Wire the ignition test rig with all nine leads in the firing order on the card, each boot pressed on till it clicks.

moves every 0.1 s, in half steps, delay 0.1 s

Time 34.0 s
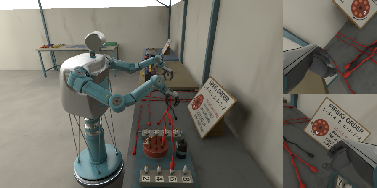C524 R550640511501600507600499500032t515523625i521570626m504570626e463613474 L563640646502600508401500515027t516474624i521432626m505432626e472614664

R507580507473504502500 L509582514525496496500
R502572504483502500500 L503572506516498498500
R499544501 L500544500
R499516499
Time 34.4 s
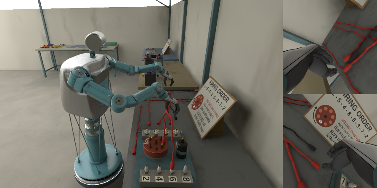C524 R550654512500600493600500498032t515523625i521570626m504570626e463617479 L564654649503598521401500513027t516474624i521432626m505432626e470618662

R501500499
L500500500
R499502501 L500502500
R496510504 L496512496503500500500
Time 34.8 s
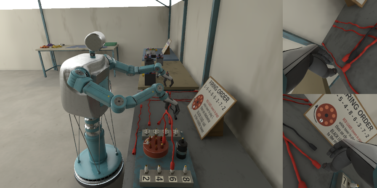C524 R550654512500600494600500498032t515523625i521570626m504570626e463617479 L564655649503598521401500513027t516474624i521432626m505432626e470619662

R493522507 L488522489
R490538510503500500500 L484538485506502500500
R488548513 L483550483507502498500
R490550510e490518502 L487552488
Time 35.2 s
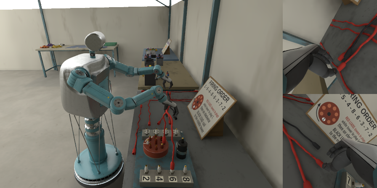C524 R548661514500600495600500498032t515523625i521570626m504570626e461621480 L561662646504597525401500514027t516474624i521432626m505432626e468622662

R494548506 L491548495
R497540503 L492536500
R499532501 L489526500
R500520500 L489516503
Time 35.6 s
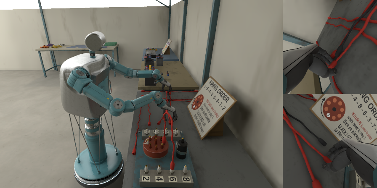C524 R548670514500600495600500498032t515523625i521570626m504570626e460623481 L559670646504597525401500514027t516474624i521432626m505432626e465625662

R500514500 L493510502
L496504502
R500504500501502501500 L497504500
Ri500501499
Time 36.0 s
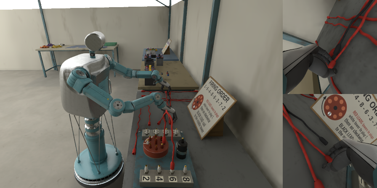C524 R548671514500600495600500498031t515523625i521570626m504570626e460624481 L558671646504597525401501514028t516474624i521431626m505432626e464626662

Rt500500499
Rt500503500i501498500m500498500 Li501503499m500502499
Rt500506500i500496501m500494500 Lt499496500i500506500m500506500
Rt500505500i500496500
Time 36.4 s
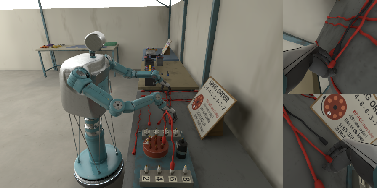C524 R548671514500600496600500498028t515525625i521569626m504568626e460624481 L558671646504597525401501514025t515473624i521433625m505434625e464626662

Rt500506500i500494500m500494500 Lt500496500i500505500m500505500
Rt500505500i500493500m500494500 Lt500496500i500508499m500506499
Ri500494500m500494500 L497504500m500506500
Ri500492499m500496499 Lt500499500i500507499m499500500
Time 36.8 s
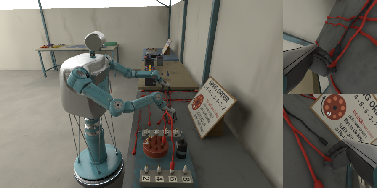C524 R548671515500600496600500498017t516531625i521565626m504561626e460624481 L558671646504597525401501514015t515470625i521438626m505440625e464626662

R497504500t500500499i500491499m500499499 Lt500495499i500503499m500501499
Lt501486496i500507497m500503498
Rt500507498i500497499m501496499 Lt502479493i499512495m500506497
Rt501517496i499493497m501494498 Lt502480493i499513495m500506497
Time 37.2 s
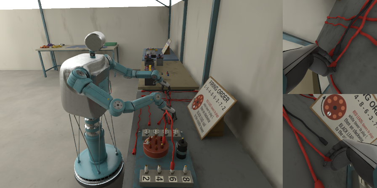C524 R548671515500600496600500498015t515530624i521559626m504560626e460624481 L558671646504597525401501514013t515468624i521439625m504440625e464626663

Rt502523493i499488495m501492497 Li499514495m500507497
Rt502522492i499487494m500491496
hold
hold
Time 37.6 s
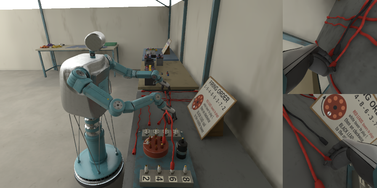C524 R548671515500600496600500498012t516533624i521560625m504560626e460624481 L558671646504597525401500514012t515467624i520439625m504441625e464626663

hold
Rt501521493
hold
hold
hold
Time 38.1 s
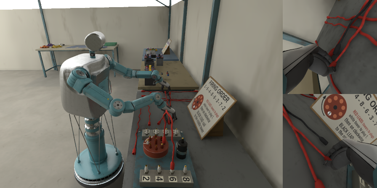C524 R548671515500600495600500498012t516533624i521560625m504560626e460624481 L558671646504597525401500514012t515467624i520439625m504441625e464626663

hold
R500486500 L500488500
R500466500503500500500 L500466500499500501500
R503442503510500498500 L501440499490500502500t501484495i500511497m501505499
R502428507520498499500 L500426494480500503500t501487496i500510498
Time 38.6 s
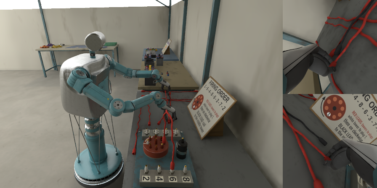C524 R548667515500600497600500498012t516533624i521560625m504559626e460622479 L558666646503597524401500514012t515467624i520439625m504441625e465624664

R502412507528498499500 L498414487472500504500i500510497
R499402504531500499500 L497404480468502505500
R493400496534500499500e501476467 L489400471465502505500
R487406488533500501500e495480462 L480406457465500505500t501484495i499510496m500505497
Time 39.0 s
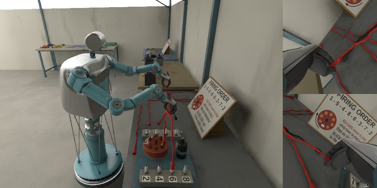C524 R548648517501599517600500498012t516533624i521560625m504559625e461618474 L557648642501600504401500515013t515468624i521440626m504441625e467618666

R480416475530500501500e489486459 L473414444468500505500t501485495
R476422467528500499500 L469422437470500505500t502483494i499511496m500506497
R473428461528500499500 L464428430473502505500t502481494i500512496
R471434458527498501500 L463432426473502505500t502480493i500513495
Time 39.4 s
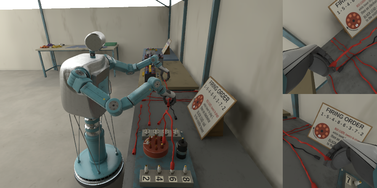C524 R543630512501593538600499498012t516533624i521560625m504559625e457616465 L551630629498598481401500515012t515468624i521440625m504441625e469616666

R469440454524498501500 L463438423476500505500
R469442451524500501500 L461442422476500505500
R468446450524500501500t500517494i500490497m501492497 L460444420476502505500
R465448450523500499500t500515495i500491497m501493497 L458446419476502505500
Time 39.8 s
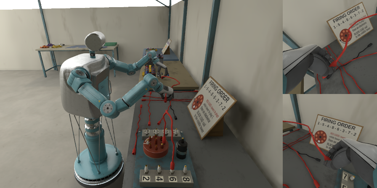C524 R537617503501584554600500498012t516532624i521560625m504559625e452615457 L543617612495593464401500515012t515468624i521440625m504441625e472616662

R465450450521498501500 L458450416477500503500
R465452450521498501500i499491497 L458452416477500503500t502484495i499510497
R466452449521500501500 L458454416477502503500t502486495i499508497m500505498
R463454449521500501500 L458454416477502503500i499509497
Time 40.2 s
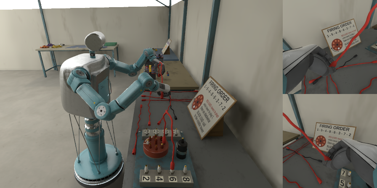C524 R529606493501575566600500499012t516532624i521560625m504560626e447615451 L534606594492586450401500515012t515468624i521440625m504441625e476618655

R463456449521500501500 L458454413477500503500
R465458450520498499500 L457458412479500505500
R465458453521498501500 L457460412479502505500t502483495i500511497
R465460453521500501500 L458460413476502505500t502481494i500512496m501506498
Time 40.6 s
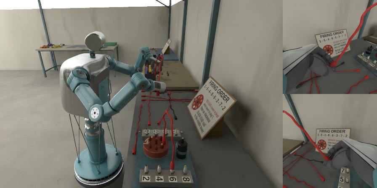C524 R522596482501564577600500499012t516532624i521560625m504559626e442614446 L524596575490577437401500516013t515468624i521440625m504441625e481618645

R463462454523500499500 L459458412475502504500t503480493i499513495m501507497
R465460456523500499500 L458460411475500504500
R465460459524500501500 L459462409476500505500
R465462461524498501500 L461462411476502505500
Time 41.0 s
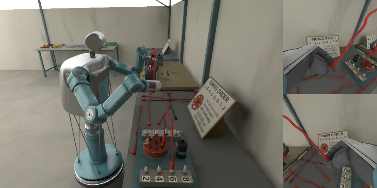C524 R514587473501550586600500499012t516532624i521560625m504560626e437613442 L515587556487564424401500516012t515468624i521440625m505441625e485619632

R465464467525498499500 L462462409473502505500
R467464471527500501500 L464464408470500505500e504504438
R471468481530500501500 L466466410469500504500e505496463
R474472492533498501500 L471472414466500504500e505490483
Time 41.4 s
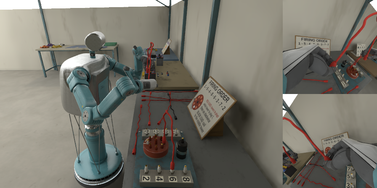C524 R507579467501533595600500499012t516532624i521560625m504560626e434615441 L508579536485548413401499517012t515468624i521440625m505441625e487619619

R482482508531498499500 L480482428468500505500e501496493
R489492517528500499500 L487496447470500505500e494508497
R495500514518500501500 L496502469480502503500e493512499
L500502489e496508499
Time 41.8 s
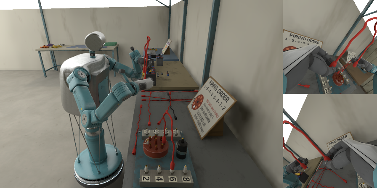C524 R503575468500512599600500500012t516532624i521560625m504560626e432621444 L503575522483528405402500517012t515468624i521440625m505441625e486619618

Lt502486496i500509497m500505498e499502499
hold
hold
B500497501
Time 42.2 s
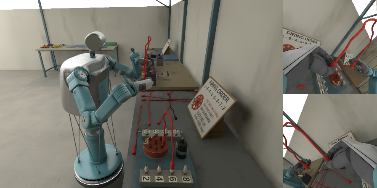C524 R503575469500510599600500500012t516532624i521560625m504560626e432621444 L503575521483526405402500518013t515468624i521440625m505441625e486619618

B500491504
B501483508
R500500497 B501475513
B502468516
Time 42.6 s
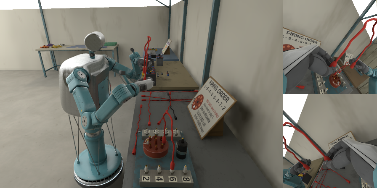C524 R504575466498511599600500502012t516532624i521560625m504560626e434621438 L503575518484526405401500516013t515468624i521440625m505441625e484620614

B502461520
B502455523
B503449526
Ri500492498m500492496 B503443528
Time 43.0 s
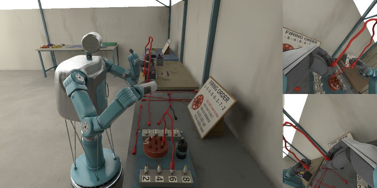C524 R508574456492511599600500508012t516532624i521560625m504560626e440621422 L504575508490526404401500510013t515468624i521440625m505441625e478620601

B503439530
B504436532
B505433534
B505430535
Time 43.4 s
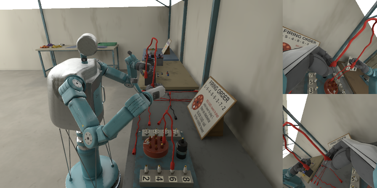C524 R515574440483511598598500517012t516532624i521560626m504559625e451621400 L506575492499526403400500501013t515468624i521440625m505441625e471620581

B504429535
B504429535
B505430535
Lt503485495 B505432535
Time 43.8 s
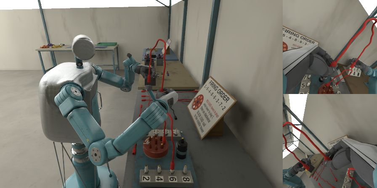C524 R525574423472511596596500528012t516532624i521560626m504559625e465621376 L510575473510526404401500490013t515468624i521440625m505441625e466620559

B504435534
B504438532
B503441529
B503446527
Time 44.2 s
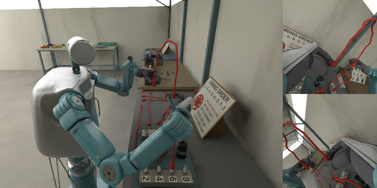C524 R535574409463511592593500537012t516532624i521560626m504559625e481621357 L516575458519526405402500480013t515468624i521440625m505441625e463620539

B503452524
B502458521
B501465518
B501472514
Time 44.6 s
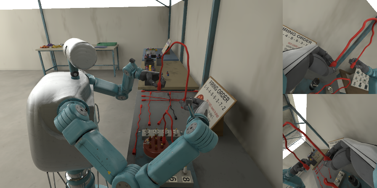C524 R544575399456511589590500544012t516532624i521560626m504559625e492621345 L521575447526526407404500473013t515468624i521440625m505441625e463620525

B501480510
B501487506
hold
L499500501
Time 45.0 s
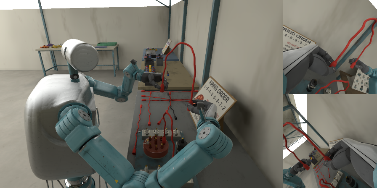C524 R547575396454511588589500546012t516532624i521560626m504559625e496621341 L523575442528526408404500471013t515468624i521440625m505441625e463620520

hold
hold
hold
R501518496501500496500 L501510496507500498500
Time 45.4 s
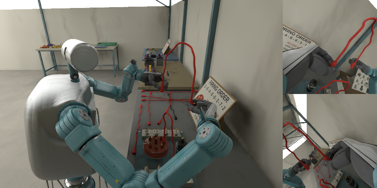C524 R547575396454511588589500546012t516532624i521560626m504559625e496621341 L523575443528526408404500471013t515468624i521440625m505441625e463620521

R503540494505500491500 L503524491511500497500
R505570489507500487500 L505548489515498495500
R507594487507500487500 L504572487515498495500
R503608491504500490500t499516495i499491497m501492496 L501590493513500495500
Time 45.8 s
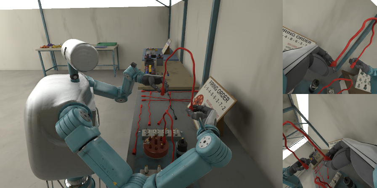C524 R548585394455511589589493546012t516532624i521560626m504559625e490629343 L524582441530533410405505470013t515468624i521440625m505441625e461623521

R501610496503498494500t500518494i499490496m501491496 L500600497
R500610500t500520493i499489496m501490496 L500606500e442558509
R500612500t500521493i499488496 L499608499t502483495i499510497e441552507
R500612500m500490495 L500608500t503481493i499511496m500506497e441548504
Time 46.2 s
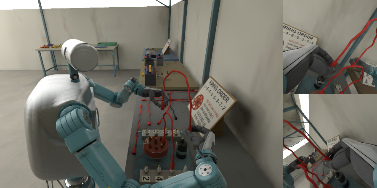C524 R548608393455510589588488546012t516532624i521559625m504559625e483638346 L524604440530536412405508471013t515468624i521440625m505441625e449635522

R500610500 L500604500t503479492i499513495m500507497e442544500
R500600500 L500594500t503480493e449534499
R500584500 L500578500e460526498
R499558501 L500556500e474518498
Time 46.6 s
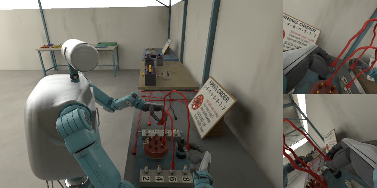C524 R548630393455510589588488546012t515532624i521559625m504559625e479642349 L524624440530536412405508471012t516467624i521439625m504441625e439642522

R500536500 L499534501t502486495i500509497m500505498e484510499
R500514500 L500514500
R500504500 L500504500
Lt501486496
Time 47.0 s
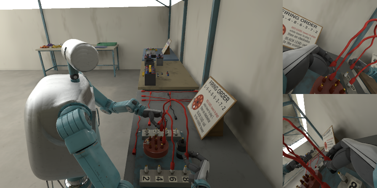C524 R548637393455510589588489546012t515532625i521559625m504559625e479643349 L524631440530536412405508471013t516468624i521439625m504441625e437644522

hold
hold
hold
hold
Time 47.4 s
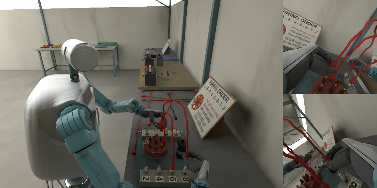C524 R548637393455511589588489546012t515532625i521559625m504559625e479643349 L524631440530536412405508471013t515468624i521439625m504441625e437644522

hold
R501512499501502501500 L500512500497500500500
R501526499 L501526499496500499500
R501538499503500503500 L501538499494500497500
R501540499 L500540500494500497500
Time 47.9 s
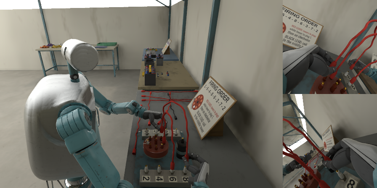C524 R549642393455509589588489546012t515532625i521559625m504559625e479643350 L524635440530533411405508470013t515468624i521439625m504441625e434645521

R501536499501500501500 L500536500
R500528500 L500528500
R500520500 L500518500
R501512501 L500512500501500499500
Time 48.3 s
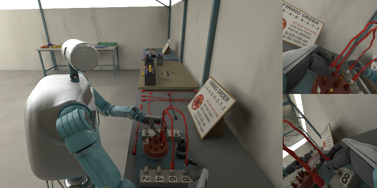C524 R549648393455508589588489545012t515532625i521559625m504559625e480643351 L524641440531532410405508470013t515468624i521439625m504441625e431647520

R500508500 L500506500
hold
hold
hold
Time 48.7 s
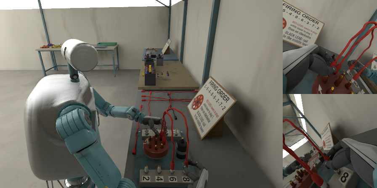C524 R549649393455508589588489545012t516532625i521559625m504559625e480643351 L524642440531532410405509470013t516468624i521439625m504441625e431647520

R500508500500500497500t501524491i500487495 L500508500500500497500t501483495i499510497
R500516500501500496500t501526490i499486494m501489495 L500516500501500496500t501482494i499511496
R501524499503500494500 L501524501503500494500t501481493i499512496m500505498
R501530499503500494500 L501530499503500494500t500479492i499515495m500506497
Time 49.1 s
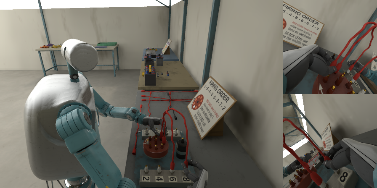C524 R549650393455508589588485545011t517533624i521560625m504559625e481642352 L524643440532531410405512471012t517467624i521439626m504441625e430648519

R500532500501500496500t499525490i499484494 L501532499504500496500t500477491i499516494m500507497
R500532500500500497500t497524490i499482493 L501534499504500498500t498476491i499518493
Rt499525490m501491496 Lt497477491
R500524500 Lt498477491
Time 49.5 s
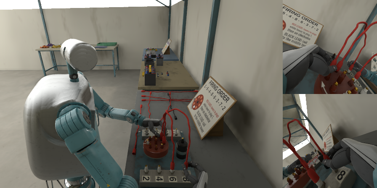C524 R549652393456507589587481545011t522534624i521561626m504558625e482642353 L524645440533530410406516471011t520465624i520438626m504441625e428649519

hold
hold
hold
hold
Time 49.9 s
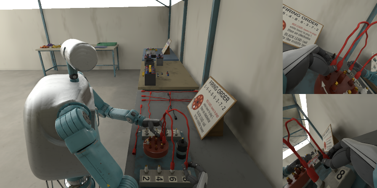C524 R549653393456507589587481545010t523534624i520561626m505558625e482642353 L524645440533530411406516471011t520465624i520438626m504441625e428649519

R500518500
R500514500 L504518498
R500506500 L504506498
R500500500 L503498497
R500496500 L503496497
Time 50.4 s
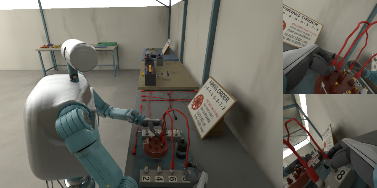C524 R549652393456508589587482545011t522534624i520561626m505558625e481643353 L524645440532532411406515471011t519466624i520438626m504442625e429649519

L503494497
R501498499
Lt501477490
R500498500t498525490
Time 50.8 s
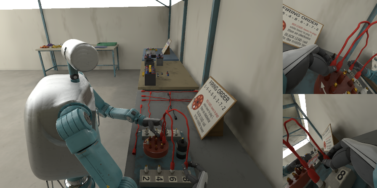C524 R549652393456508589588483545011t521534624i520561626m505558625e481643353 L524644440532532411405515471011t518466624i520438626m504442624e429649519

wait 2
R501500499t499514495i500490497m500495498 L501498499t501486496i501510497m500504499
Rt500501500i500499500m500499500 L501500499t500499500i500501500m500501500
Rt500499500i500501500m500501500 Lt500501500i500499500m500499500
Rt500499500i500502500m500502500 L499500499t500501500i499498500m500498500
